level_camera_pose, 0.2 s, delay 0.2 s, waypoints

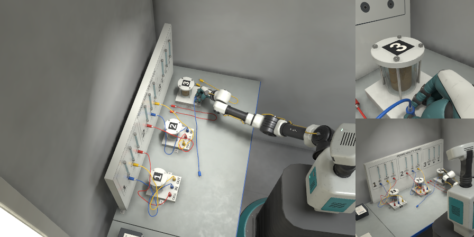R 93 1705 1214, -59 81 -6, -17 -5 98, 1, tips 17 36 124, 16 59 126, 7 45 63, -10 43 56, -22 42 51. Base. Camera 1762, -1 85 53, 100 1 0
R523926553441581494483495598001t500500500i500500500m500500500r500500500l500500500 B500500500

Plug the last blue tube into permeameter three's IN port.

R524930552442581494483495598000t503531485i505469484l501500500
